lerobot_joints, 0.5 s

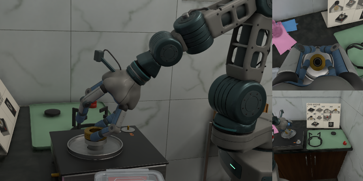R joints -37 17 -16 141 19 14 151, 581 127 148, 69 -9 -72, -60 -63 -49, 54, tips 0 -22 158, 23 0 158, 0 51 158, -52 0 158. Torso joints 554. Base. Camera 558 975 453, -11 -96 -26, -99 10 5
{"j1.pos": -36.9, "j2.pos": 17.1, "j3.pos": -16.4, "j4.pos": 140.8, "j5.pos": 19.0, "j6.pos": 14.3, "j7.pos": 150.6, "grip.pos": 34, "thumb_x.pos": 0.0, "thumb_y.pos": -22.1, "thumb_z.pos": 157.7, "index_x.pos": 22.6, "index_y.pos": 0.0, "index_z.pos": 157.7, "middle_x.pos": 0.0, "middle_y.pos": 51.4, "middle_z.pos": 157.7, "ring_x.pos": -51.5, "ring_y.pos": 0.0, "ring_z.pos": 157.7, "t1.pos": 553.8, "forward.pos": 0.0, "left.pos": 0.0, "turn_left.pos": 0.0}

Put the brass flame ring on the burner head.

{"j1.pos": -36.9, "j2.pos": 17.0, "j3.pos": -15.7, "j4.pos": 141.1, "j5.pos": 18.9, "j6.pos": 13.5, "j7.pos": 151.0, "grip.pos": 35, "thumb_x.pos": 0.0, "thumb_y.pos": -24.1, "thumb_z.pos": 157.7, "index_x.pos": 24.6, "index_y.pos": 0.0, "index_z.pos": 157.6, "middle_x.pos": 0.0, "middle_y.pos": 52.9, "middle_z.pos": 157.5, "ring_x.pos": -53.4, "ring_y.pos": 0.0, "ring_z.pos": 157.6, "t1.pos": 553.7, "forward.pos": 0.2, "left.pos": 0.0, "turn_left.pos": 0.0}
